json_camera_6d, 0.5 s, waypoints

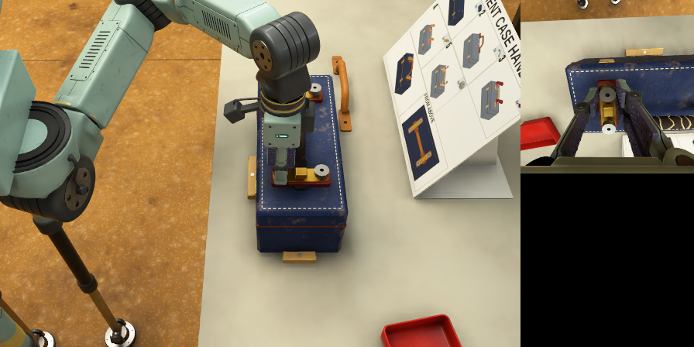R 34 -11 869, 1 62 78, 5 -78 62, 26. Base. Camera 1639, -1 -62 -78
{"arm": {"position": [0.034, -0.011, 0.869], "rotation": [-0.999, -0.029, 0.038, 0.046, -0.781, 0.623], "gripper": 0.026}, "base": [0.000, 0.000, 0.000]}

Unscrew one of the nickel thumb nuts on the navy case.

{"arm": {"position": [0.034, -0.011, 0.869], "rotation": [-0.787, 0.489, -0.377, -0.617, -0.611, 0.496], "gripper": 0.017}, "base": [0.000, 0.000, 0.000]}
